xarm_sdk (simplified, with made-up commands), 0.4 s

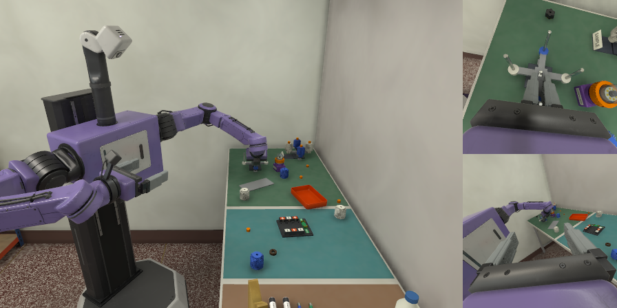R 362 -120 307, -3 100 -7, 99 2 -12, 94. L 325 590 42, -35 59 -73, 86 51 0, 13. Camera 948 -638 667, -49 78 -39, 85 52 -1
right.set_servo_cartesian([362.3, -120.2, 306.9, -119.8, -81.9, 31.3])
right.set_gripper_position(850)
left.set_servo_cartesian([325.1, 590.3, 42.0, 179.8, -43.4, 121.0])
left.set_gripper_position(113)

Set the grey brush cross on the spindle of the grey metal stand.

right.set_servo_cartesian([362.4, -120.1, 307.1, -119.9, -81.9, 31.5])
left.set_servo_cartesian([325.2, 590.3, 40.9, 179.9, -43.2, 120.9])
left.set_gripper_position(285)
